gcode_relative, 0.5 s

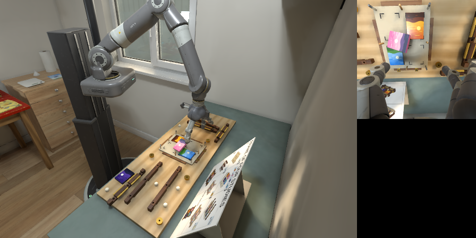R 572 -76 132, 0 1 -100, 44 90 0, 136, tips 0 -81 176, 30 125 157, 0 78 178, -30 123 159. Base. Camera 622 -885 729, -15 83 -54, 98 19 1

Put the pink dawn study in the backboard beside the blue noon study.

G91 G1 X-22.4 Y-10.5 Z0.5 A4.5 B3.5 C-22.0 S101.2
M100 (thumb) 0.0 10.6 0.5
M100 (middle) 0.0 -20.5 0.2
